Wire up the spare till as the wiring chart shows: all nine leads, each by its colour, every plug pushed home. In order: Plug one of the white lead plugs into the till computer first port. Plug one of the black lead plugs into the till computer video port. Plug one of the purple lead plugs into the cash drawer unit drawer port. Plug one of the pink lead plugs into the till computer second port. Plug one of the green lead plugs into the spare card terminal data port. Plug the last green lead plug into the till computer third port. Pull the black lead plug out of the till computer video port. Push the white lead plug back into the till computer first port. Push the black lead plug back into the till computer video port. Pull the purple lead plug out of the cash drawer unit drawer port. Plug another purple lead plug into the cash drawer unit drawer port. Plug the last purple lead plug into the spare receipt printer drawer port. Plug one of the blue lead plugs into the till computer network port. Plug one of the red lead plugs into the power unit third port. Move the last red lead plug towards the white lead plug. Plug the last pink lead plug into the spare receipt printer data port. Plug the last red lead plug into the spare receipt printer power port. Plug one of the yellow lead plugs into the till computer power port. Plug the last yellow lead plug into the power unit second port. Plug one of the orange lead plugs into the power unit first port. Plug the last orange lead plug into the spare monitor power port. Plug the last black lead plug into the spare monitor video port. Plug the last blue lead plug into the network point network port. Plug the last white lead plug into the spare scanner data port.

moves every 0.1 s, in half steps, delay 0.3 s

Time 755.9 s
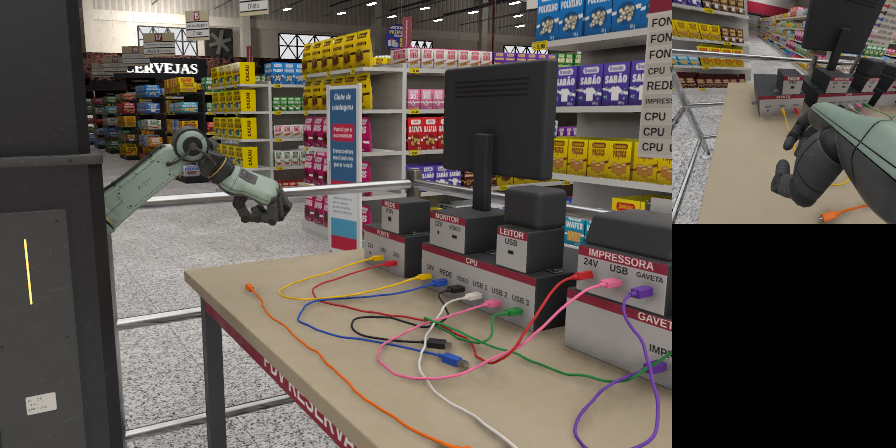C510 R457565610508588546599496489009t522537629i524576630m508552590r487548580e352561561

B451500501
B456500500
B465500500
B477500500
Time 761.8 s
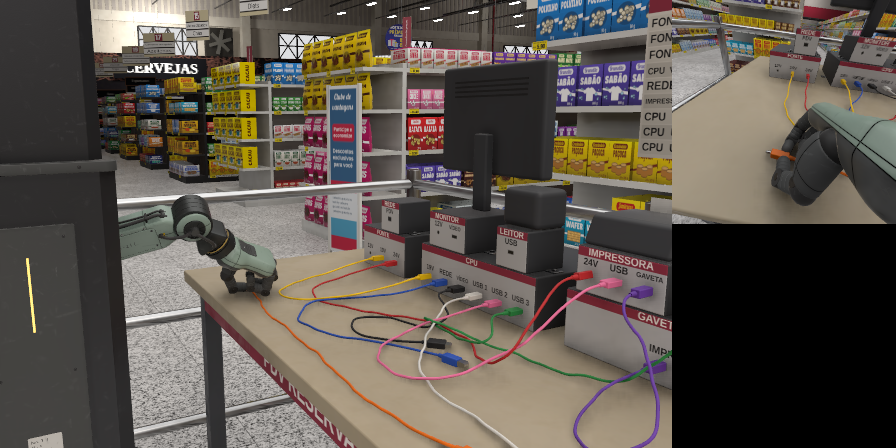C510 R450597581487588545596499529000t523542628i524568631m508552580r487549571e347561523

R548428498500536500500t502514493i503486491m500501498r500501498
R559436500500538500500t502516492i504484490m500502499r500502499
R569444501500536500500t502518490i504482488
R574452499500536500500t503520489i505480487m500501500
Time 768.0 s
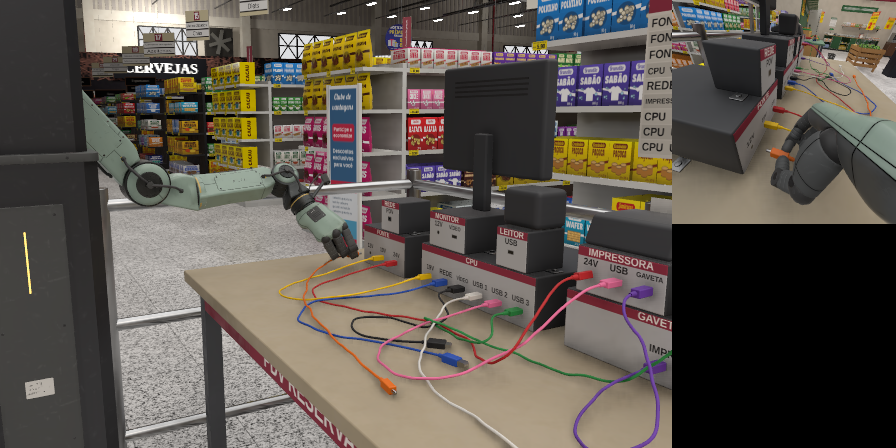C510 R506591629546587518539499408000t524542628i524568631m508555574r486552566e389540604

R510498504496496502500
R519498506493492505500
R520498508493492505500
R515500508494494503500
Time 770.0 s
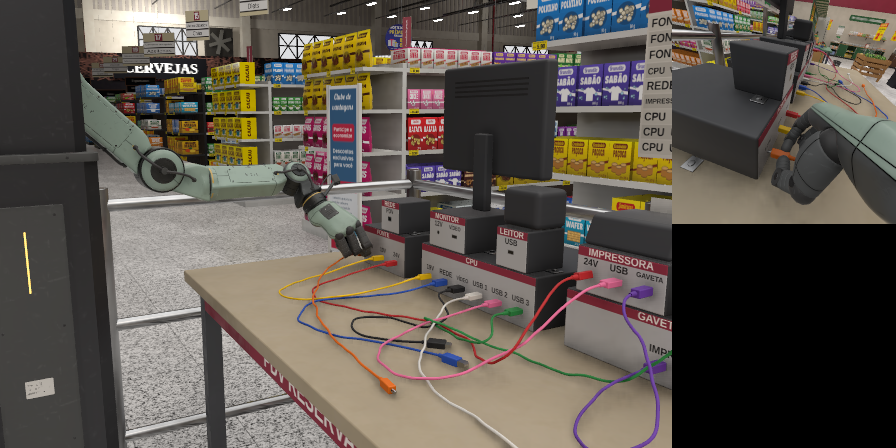C510 R513591632542589516545495411000t524542628i525568631m508555575r486552567e397533608

R507500507501514499500
R509498505
R510498507
R512498508
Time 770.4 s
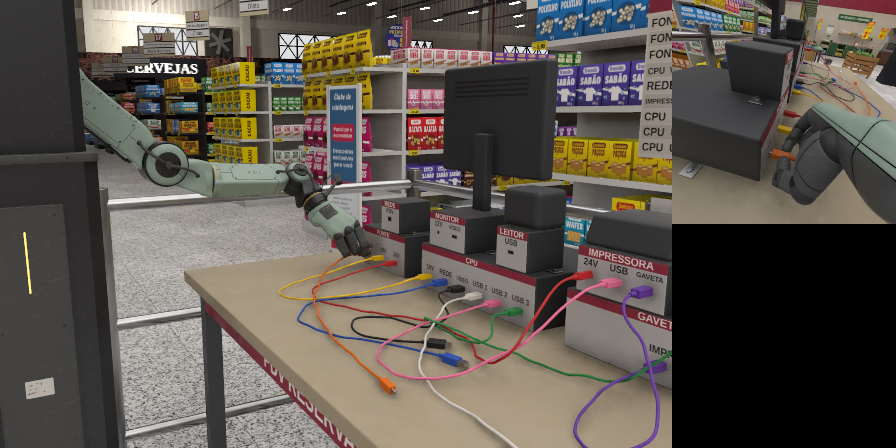C510 R513591632545588513537495407000t522542628i524568631m508555575r486552567e399529611

R512498508
R515498508
R515496508
R513496509
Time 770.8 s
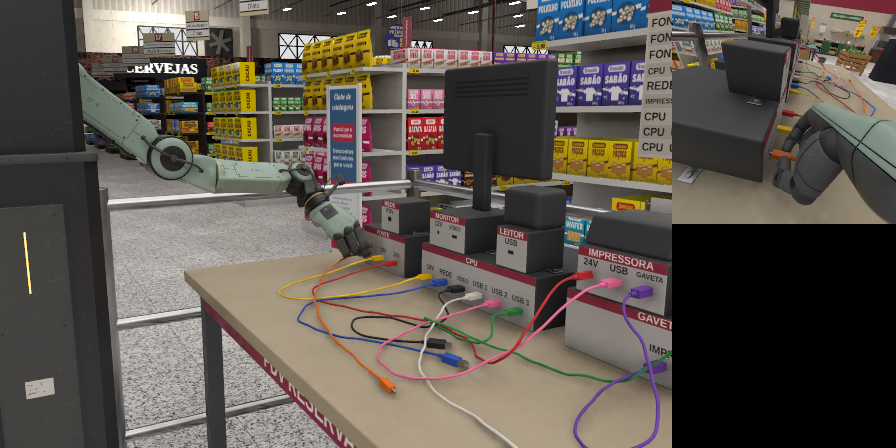C510 R514591633545588512534495406000t522543628i524568631m508555575r486552567e401526612

R512498508t507519490
hold
hold
R504496504t505513494i503486492
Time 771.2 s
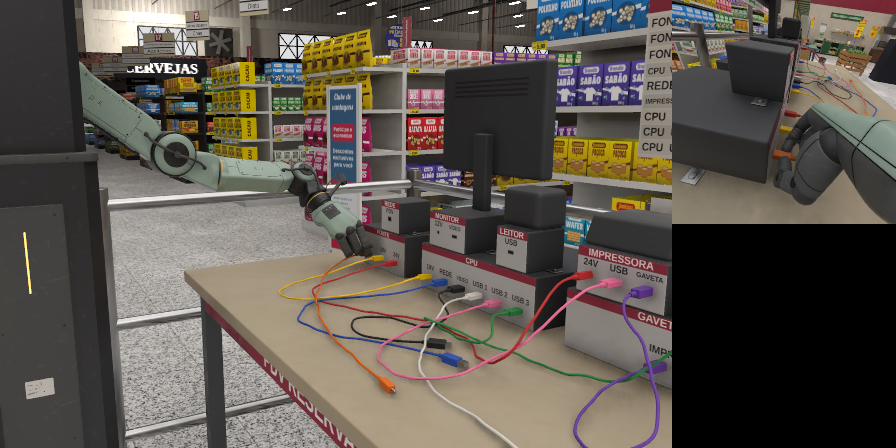C510 R515591633545589512534495406000t521543628i524568631m508555575r486552567e403524613

R501496501t501503499i501496499
Rt500499500i500501500
R501494501
R499488501t500499500
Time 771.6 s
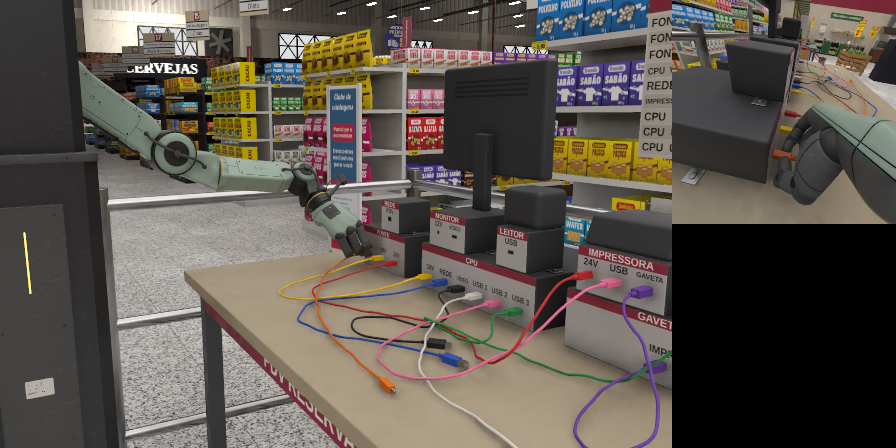C510 R515591633545588512534495406000t521543628i524568631m508555575r486552567e403524613

R494482497t500499499i500501499
R485470492t500496500i499504499
R477460487t501494500i499507499m500499505r500498504
R468458482497492506500t501496501m500499507r500497508
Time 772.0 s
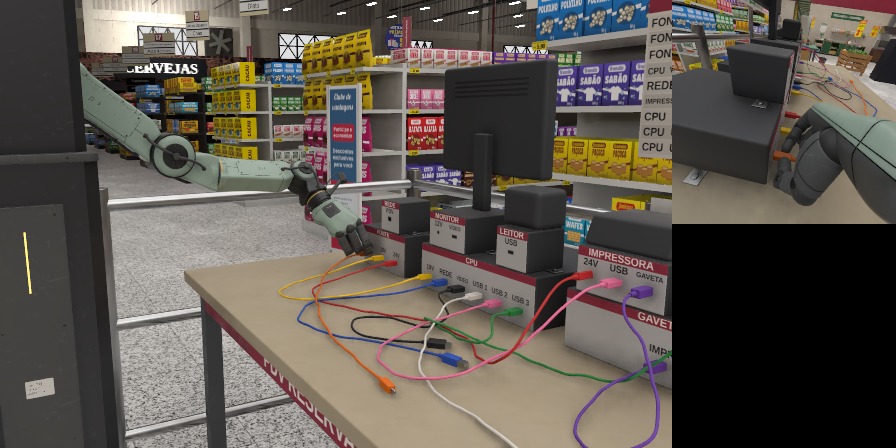C510 R515590634545588512534495406002t521542628i524570632m508555575r486552567e402525613

R465460476495484512500i500503500m500500507r500497508
R463460472494480513500m499500507r500499507
R459460465491476516500m499499506r500499505
R454460458488472519500m500499505
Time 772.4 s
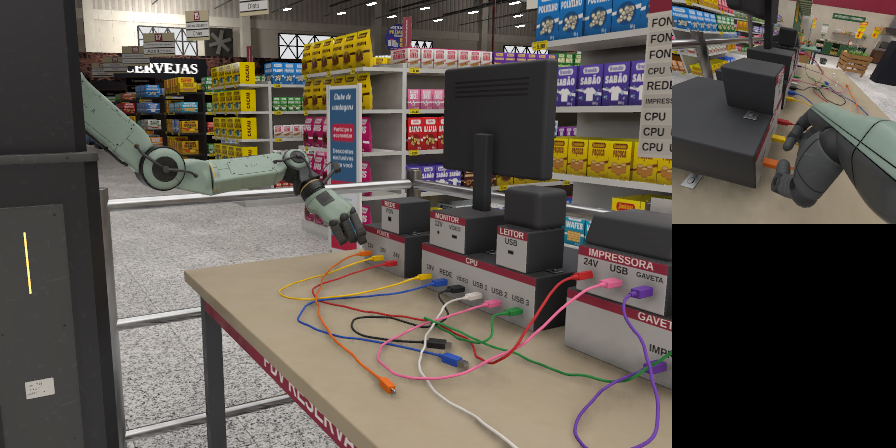C510 R510582631543589512537495407009t522537628i524576630m508553579r487550571e396533609

R455460451488472519500
R454462447488472519500i500499500m500500502r500500501
R455466443485470519500
R461472448485472516500
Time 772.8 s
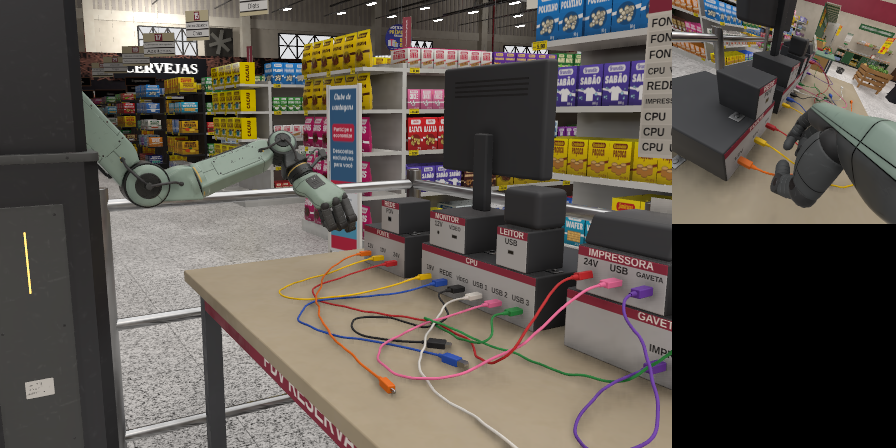C510 R501573624530594513553494416009t522536628i524577631m508553587r487548579e389541602

R477486469491484510500
R492498490
hold
hold
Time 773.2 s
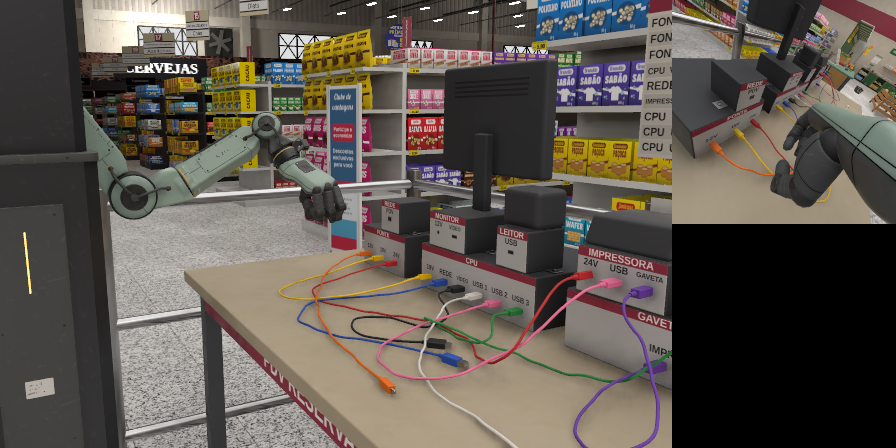C510 R491565612516598508571495430009t522536629i524576631m508553589r487548580e384546595

hold
B496500500
B489500500
B482500500
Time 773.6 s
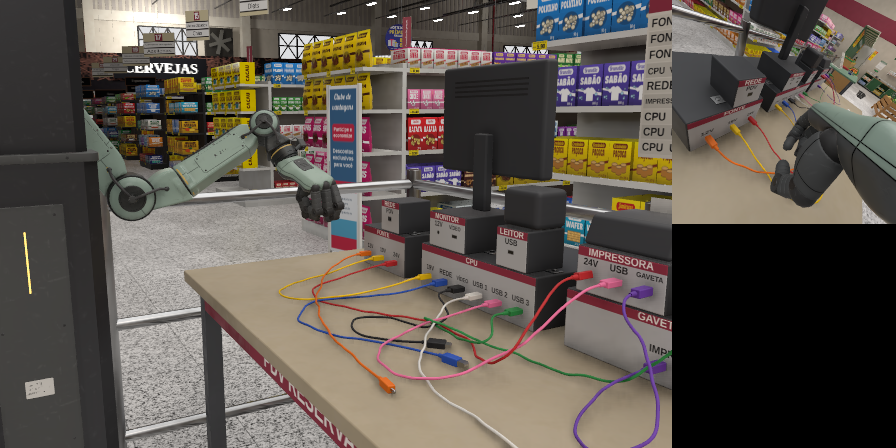C510 R490565610514599507573495431009t522536629i524576631m508553589r487548580e384546594

B475500499
B469500499
B463500499
B457500499
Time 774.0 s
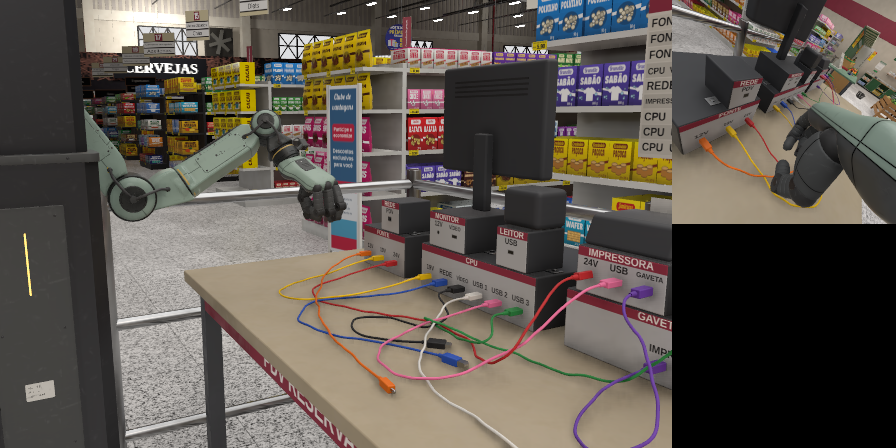C510 R491565607514599507573494431009t522536629i524576631m508553589r487548580e386546591

B452500499
B448500499
B444500499
B441500499
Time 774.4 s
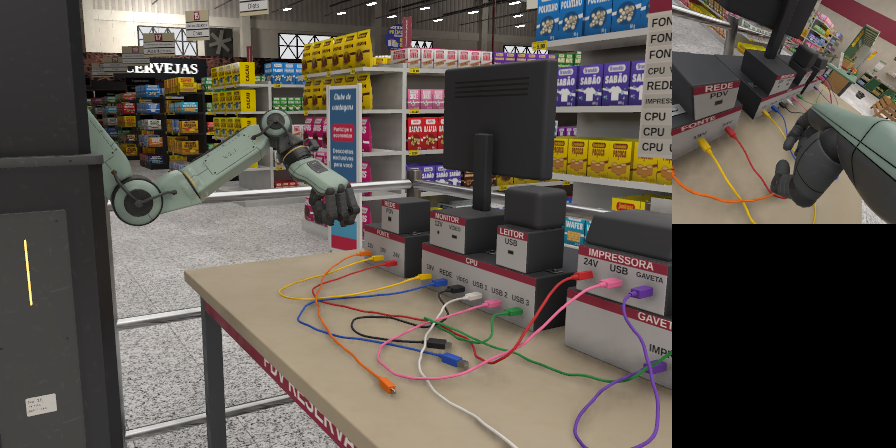C510 R499565592514599507572495431009t522536629i524576631m508553589r487548580e394546576

B440500499
B439500499
B438500499
B438500499
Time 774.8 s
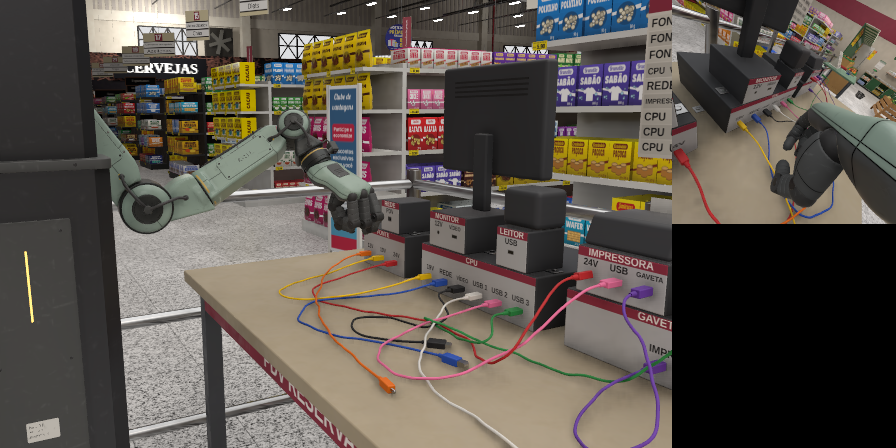C510 R510565569514599507572495431009t522536629i524576631m508553589r487548580e405546554

B439500499
B442500499
B445500499
B448500499
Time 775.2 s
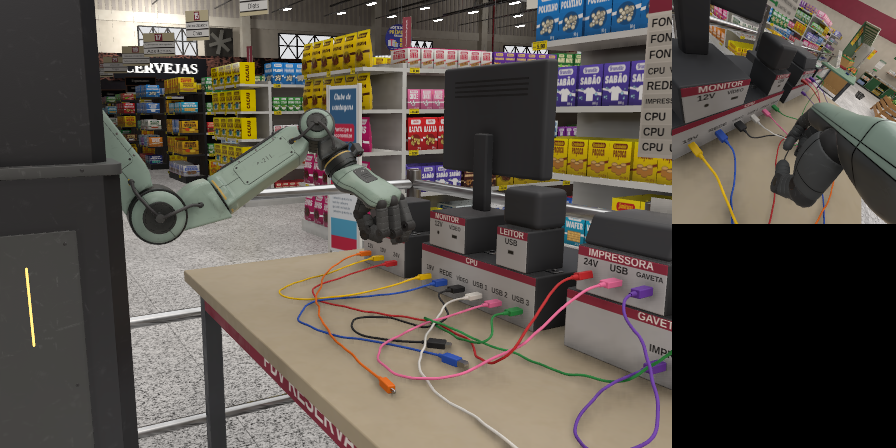C510 R523565544514599507572495431009t522536629i524576631m508553589r487548580e417546529

B452500499
B457500499
B463500499
B469500499
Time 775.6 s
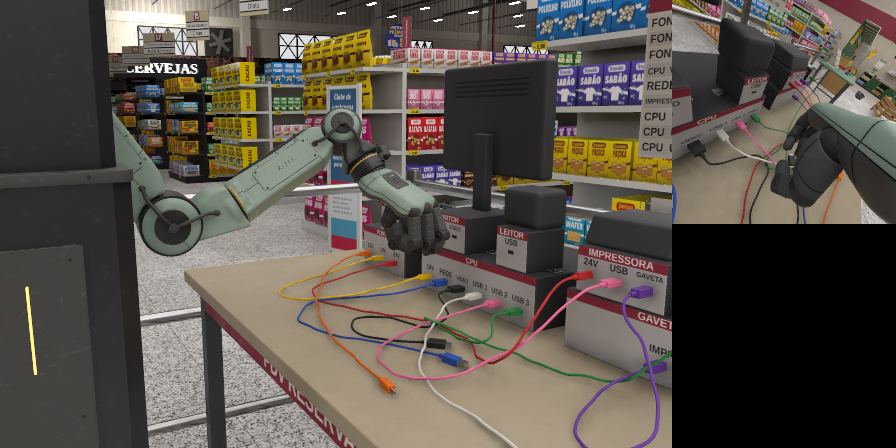C510 R534565521514599507572495431009t522536629i524576631m508553589r487548580e429546506

B476500499
B483500500
B490500500
hold
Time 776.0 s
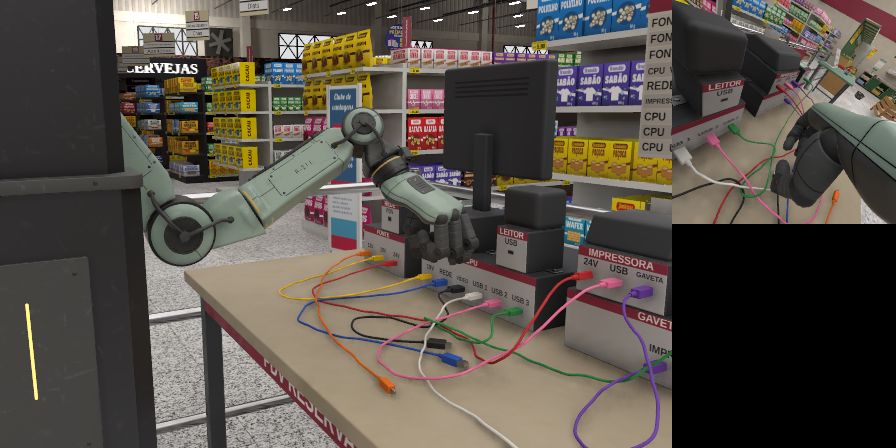C510 R542565505514599507572495430009t522536629i524576631m508553589r487548580e436546491

hold
R496500499499498501500
R486498482492488506500
R476496464486476512500
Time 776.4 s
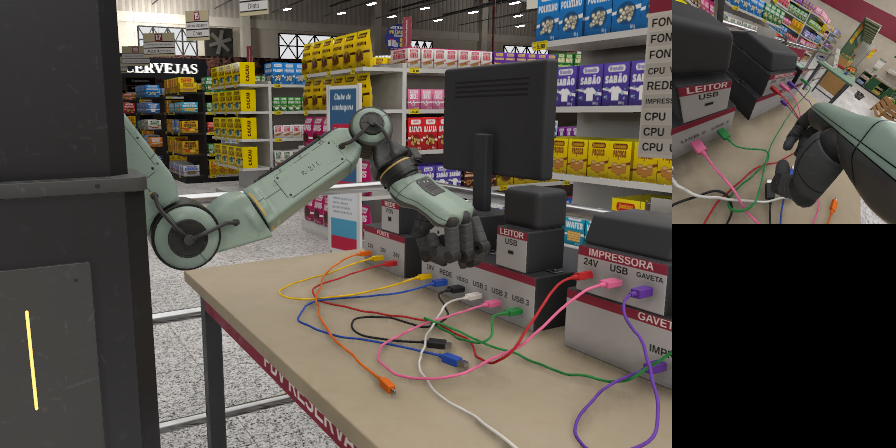C510 R545565500514599507571495430009t522536629i524576631m508553589r487548580e439546486

R470496456485472513500
R468496458484472512500
R468500460481470512500
R468502460479470511500
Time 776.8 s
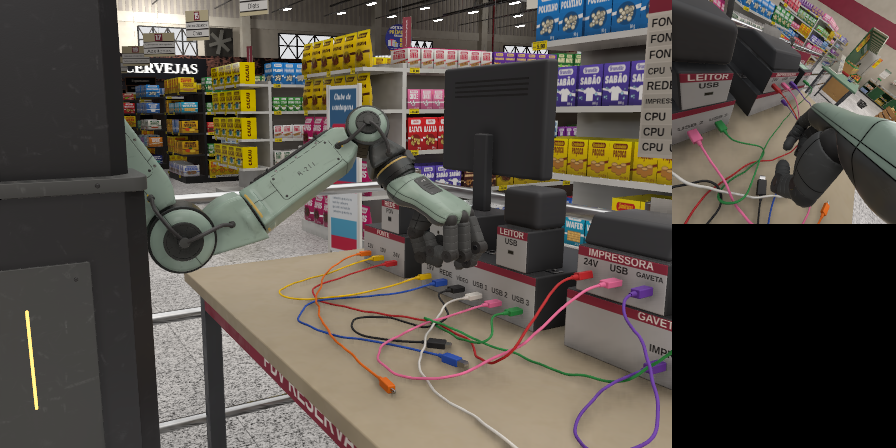C510 R541564497508600502578495438009t522536629i524576631m508553589r487548580e437547485

R468504458481472509500
R467504459479472508500
R467506459479472505500
R467510462479472505500
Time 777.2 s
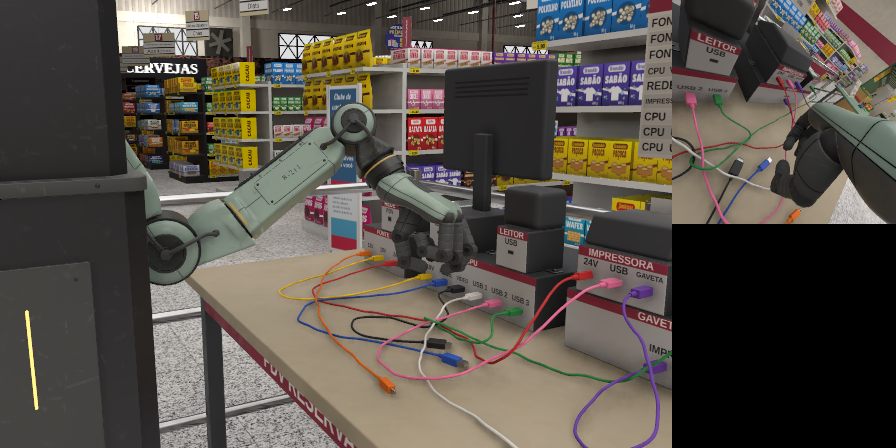C510 R534564487501599489591495458009t522536629i524576631m508553589r487548580e432551480

R467514462479472505500
R466516461478472504500
R467520462479472502500
R468524463479472500500
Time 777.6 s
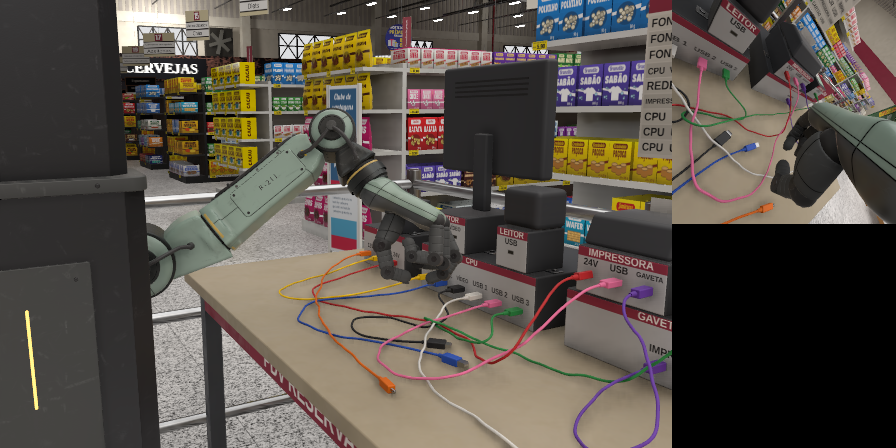C510 R527566477501596473598494480009t522536629i524576631m508553589r487548580e424555476

R467530465477472498500
R469536469477472498500
R475540472479472497500
R478546477480472495500
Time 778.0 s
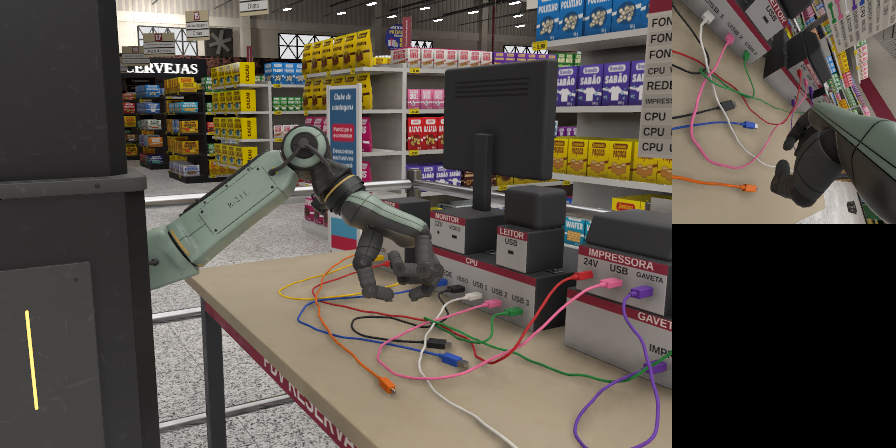C510 R520570468507590458600494504009t522536629i524576631m508553589r487548580e412559472

R482554484486478495500
R488556489491488498500
R496536496
R500512500500498500500
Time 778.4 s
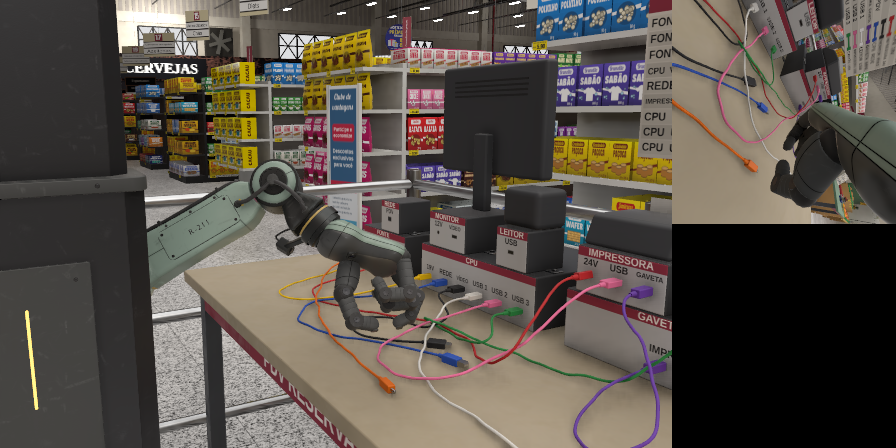C510 R514578461520582446596494526009t522536629i524576631m508553589r487548580e396561468

R500502500
hold
hold
hold
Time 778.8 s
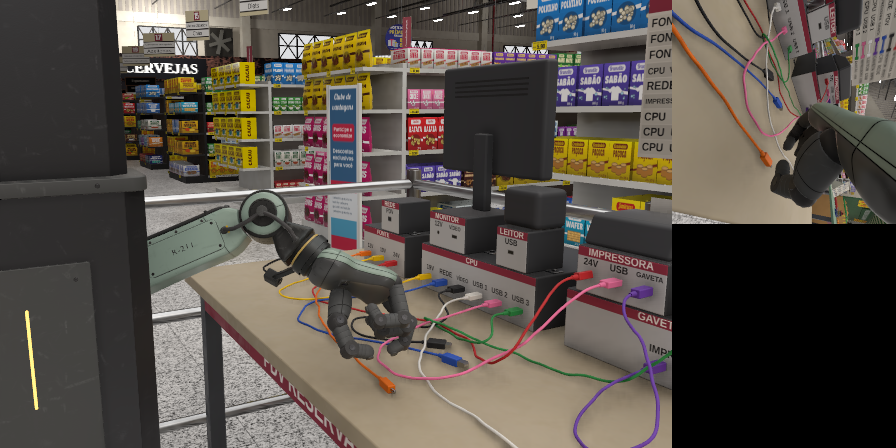C510 R513586459524580444595494532009t522536629i524576631m508553589r487548580e390562467

R501498499
hold
hold
hold
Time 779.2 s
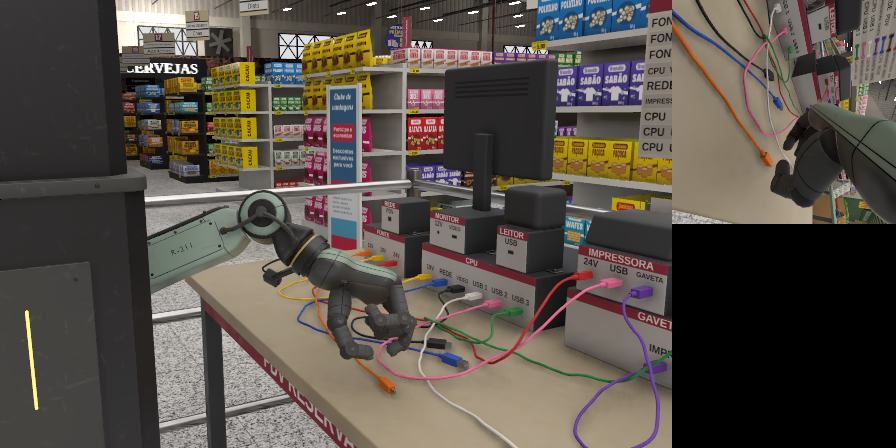C510 R513586459524580445594494532009t522536629i524576631m508553589r487548580e390562467

R505516491486500495500
R510532482471498490500
R508538488467498489500
R504540496470498489500
R500534500483498492500
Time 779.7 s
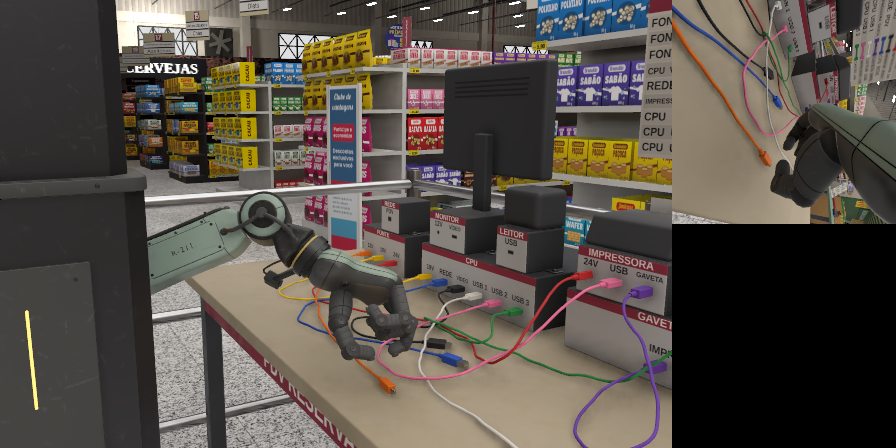C510 R514587458525577441594494532009t522536629i524576631m508553589r487548580e389562467

R499524501494498497500
R500514500
R500506500
hold
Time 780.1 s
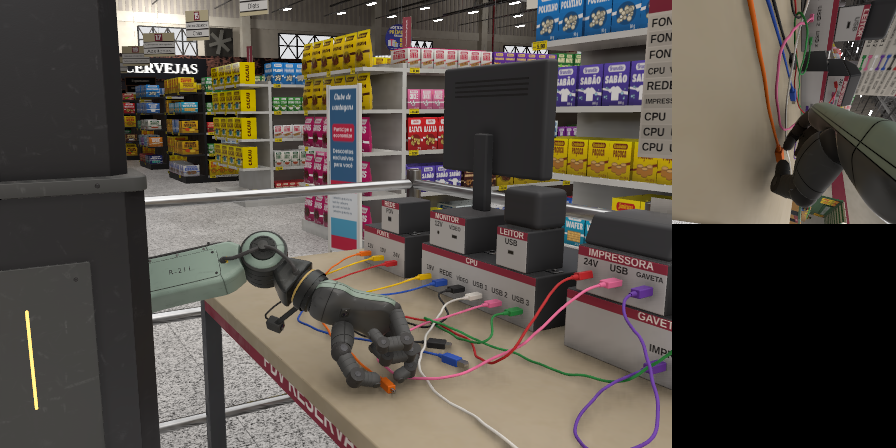C510 R515595456530562428594494535009t522536629i524576631m508553589r487548580e386562466

Rt502500501
Rt502501501i500498500
Rt501504501i500495500
hold
Ri501495500
Rt501502500i501495500
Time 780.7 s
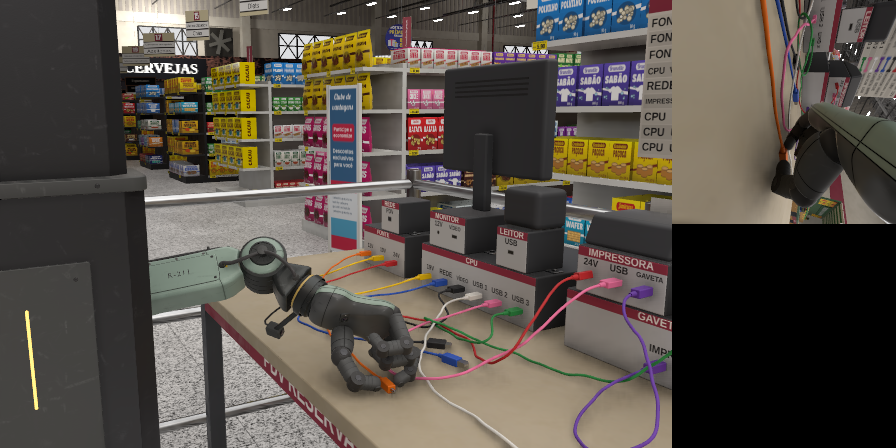C510 R515596456531561427593494535009t521536628i524576631m508553589r487548580e386562466

Rt501502500i501495500
Rt501503500i501494500
Rt501504500i501494500
Rt501503498i501496497
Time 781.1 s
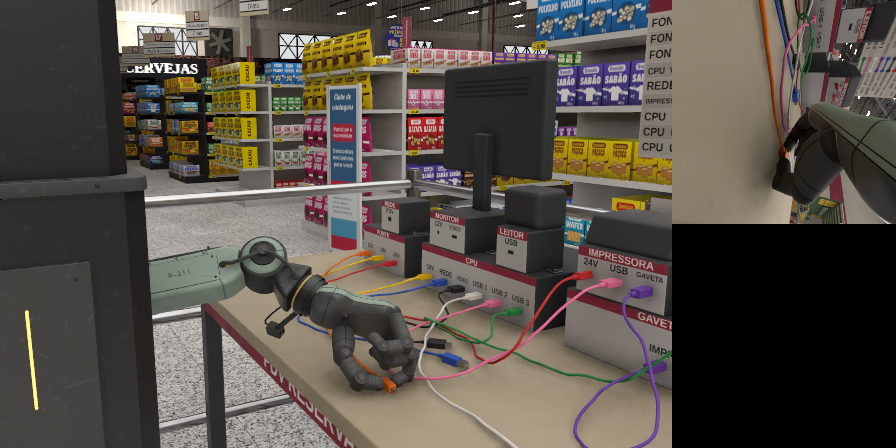C510 R516595456531561427593494535003t521540629i524571631m508553589r487548580e386562466

R497508497499500501500t502511493i502489492m500500497r500500497
Rt503518489i504482488m500500496r500500496
Rt503519489i504481488
Rt503520489i504480488m500500496r500500496
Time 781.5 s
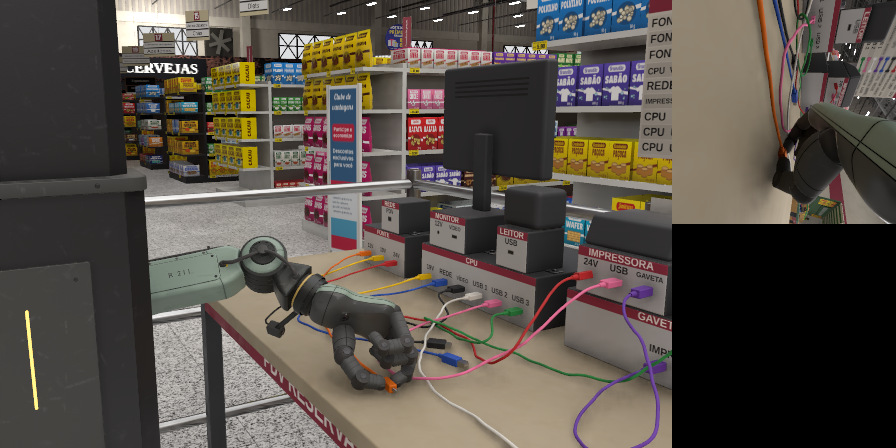C510 R516595456532561428593493535000t522542629i525569632m508553589r487548580e386562466

Rm500500496
Rm500500496r500500497
Rm500500496r500501497
R497504500
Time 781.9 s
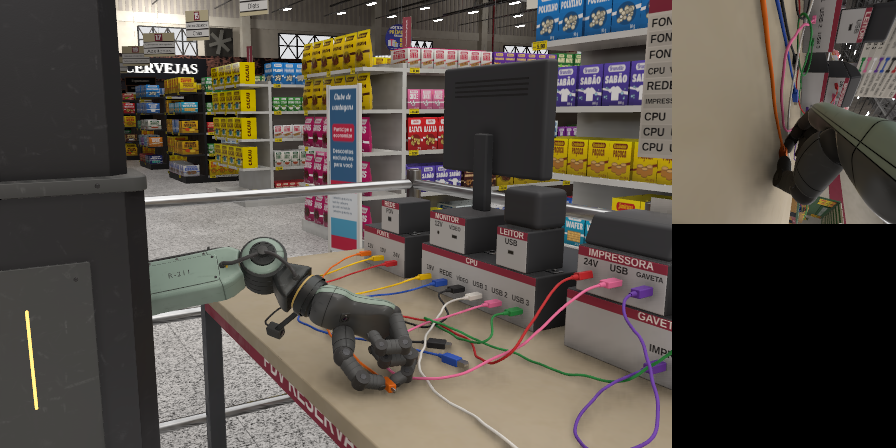C510 R516596456532561427593494535000t522543628i524569630m508553585r487548575e386562466

R497486503m500500497r500501497
R498462509m500500497r500501497
R500442524500494500500t503516491i503483490m500501497r500501497
R500434535500486500500t502512494i502487493m500501497r500501497
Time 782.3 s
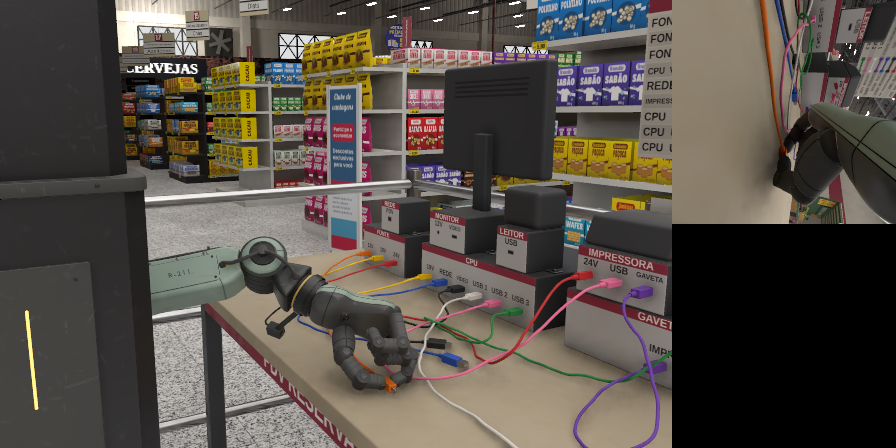C510 R516595456532561427593494535000t522543628i525569631m508553580r487549571e386562466

R499438545500476500500t502510495i502489494r500501498
R501446552500468500500t502512494i502487493m500501499r500502499
R500452557499466499500t502514493i502485491
R500456559499466499500t503516491i504484490
